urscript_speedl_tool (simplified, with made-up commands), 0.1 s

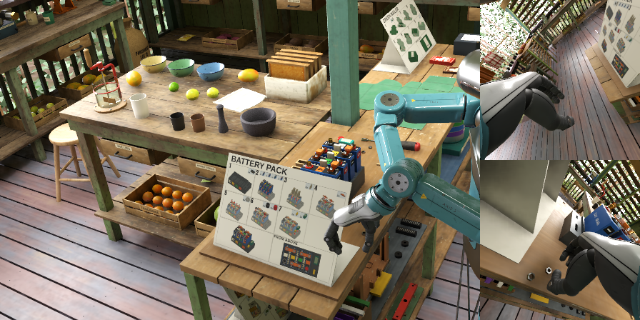R 246 1128 1416, 0 100 0, -71 0 70, 13, tips 17 26 105, 18 65 107, 6 43 74. L 144 841 985, 0 100 0, 98 0 -21, 43, tips 15 -18 125, 21 -76 126, 5 -76 126. Base. Camera 2036, -6 51 86, 99 12 0

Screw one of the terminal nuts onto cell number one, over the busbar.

right: speedl(in_tool([0.000, 0.000, 0.000, 0.00, 0.00, 0.00]), a=5)
right: rq_move(221)
right: set_thumb([0.000, 0.000, 0.000])
right: set_index([-0.006, 0.020, 0.004])
right: set_middle([0.000, -0.001, 0.011])
left: speedl(in_tool([0.000, 0.000, 0.000, 0.00, 0.00, 0.00]), a=5)
left: rq_move(141)
left: set_thumb([0.000, 0.000, 0.000])
left: set_index([0.000, 0.000, 0.000])
left: set_middle([0.000, 0.000, 0.000])
set_base([0.000, 0.000, 0.00])
